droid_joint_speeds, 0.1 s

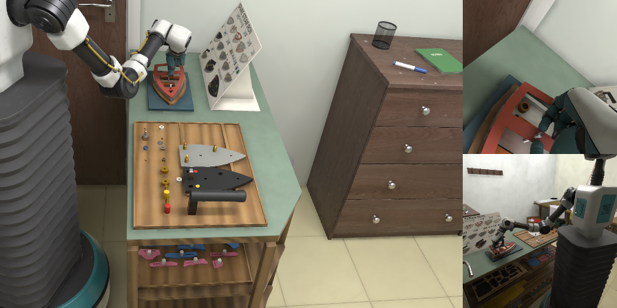R joints 27 17 80 31 -76 -27, 563 -310 52, -4 -2 -100, 91 41 -4, 5, tips 18 31 107, 18 59 107, 6 44 65, -10 42 58, -21 41 53. Torso joints 405. Base. Camera -1000 -847 979, 78 13 -61, 26 -96 13

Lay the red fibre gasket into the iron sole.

[-0.04, 0.01, 0.01, 0.01, 0.03, -0.01, 1.00, 0.000, 0.000, 0.000, 0.000, 0.000, 0.000, 0.000, 0.000, 0.000, 0.000, 0.000, 0.000, 0.000, 0.000, 0.000, 0.000, 0.000, 0.000, 0.00]
